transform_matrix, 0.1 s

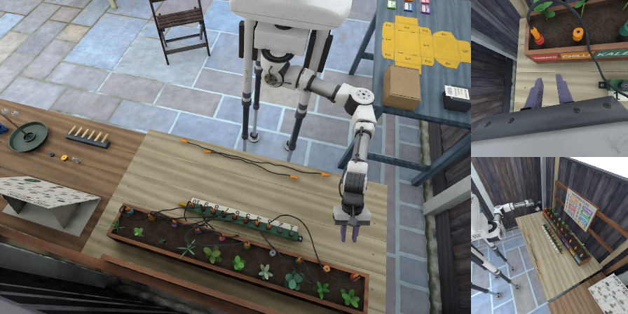R 809 409 168, 53 23 -81, 23 -97 -12, 26. Base. Camera 1146 114 1151, -48 -16 -86, -29 96 -2
matrix: 0.813 0.230 0.535 0.809 0.124 -0.966 0.227 0.409 0.569 -0.118 -0.814 0.168; gripper: 0.026
base: 0.000 0.000 0.000

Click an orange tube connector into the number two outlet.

matrix: 0.880 0.109 0.462 0.760 -0.001 -0.973 0.231 0.391 0.475 -0.204 -0.856 0.170; gripper: 0.029
